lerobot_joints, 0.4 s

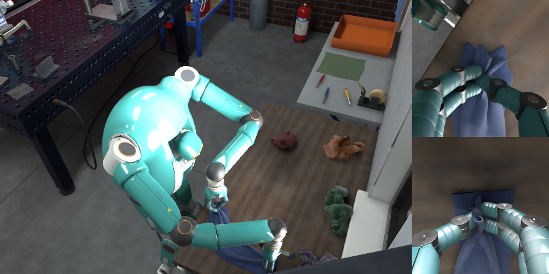R joints 70 38 -63 62 74 -81 126, 565 -202 808, 1 0 -100, 0 -100 0, 0, tips 0 -8 143, 12 8 145, -12 9 145. L joints 75 18 -82 106 -113 86 137, 284 -54 806, 0 0 -100, 82 57 0, 0, tips 0 5 142, 12 -7 145, -12 -6 144. Torso joints 487. Base. Camera 658 -836 2078, -33 63 -70, 91 42 -4
{"right_j1.pos": 69.9, "right_j2.pos": 37.8, "right_j3.pos": -63.0, "right_j4.pos": 61.8, "right_j5.pos": 73.7, "right_j6.pos": -81.5, "right_j7.pos": 126.0, "right_grip.pos": 0, "right_thumb_x.pos": 0.0, "right_thumb_y.pos": -8.4, "right_thumb_z.pos": 142.6, "right_index_x.pos": 11.5, "right_index_y.pos": 7.8, "right_index_z.pos": 144.5, "right_middle_x.pos": -11.5, "right_middle_y.pos": 9.0, "right_middle_z.pos": 144.9, "left_j1.pos": 74.5, "left_j2.pos": 18.4, "left_j3.pos": -81.7, "left_j4.pos": 106.2, "left_j5.pos": -113.5, "left_j6.pos": 86.4, "left_j7.pos": 137.5, "left_grip.pos": 0, "left_thumb_x.pos": 0.0, "left_thumb_y.pos": 5.1, "left_thumb_z.pos": 142.3, "left_index_x.pos": 11.5, "left_index_y.pos": -6.6, "left_index_z.pos": 144.8, "left_middle_x.pos": -11.5, "left_middle_y.pos": -5.5, "left_middle_z.pos": 144.2, "t1.pos": 486.5, "forward.pos": 0.0, "left.pos": 0.0, "turn_left.pos": 0.0}

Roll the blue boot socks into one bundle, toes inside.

{"right_j1.pos": 69.9, "right_j2.pos": 37.4, "right_j3.pos": -63.1, "right_j4.pos": 61.2, "right_j5.pos": 73.5, "right_j6.pos": -81.2, "right_j7.pos": 125.7, "right_grip.pos": 0, "right_thumb_x.pos": 0.0, "right_thumb_y.pos": 8.6, "right_thumb_z.pos": 133.5, "right_index_x.pos": 11.5, "right_index_y.pos": -6.9, "right_index_z.pos": 137.6, "right_middle_x.pos": -11.5, "right_middle_y.pos": -5.7, "right_middle_z.pos": 138.0, "left_j1.pos": 74.4, "left_j2.pos": 18.4, "left_j3.pos": -81.8, "left_j4.pos": 105.9, "left_j5.pos": -113.7, "left_j6.pos": 86.2, "left_j7.pos": 137.2, "left_grip.pos": 0, "left_thumb_x.pos": 0.0, "left_thumb_y.pos": -10.6, "left_thumb_z.pos": 133.3, "left_index_x.pos": 11.5, "left_index_y.pos": 8.0, "left_index_z.pos": 137.6, "left_middle_x.pos": -11.5, "left_middle_y.pos": 6.5, "left_middle_z.pos": 138.1, "t1.pos": 486.5, "forward.pos": 0.0, "left.pos": 0.1, "turn_left.pos": 0.0}
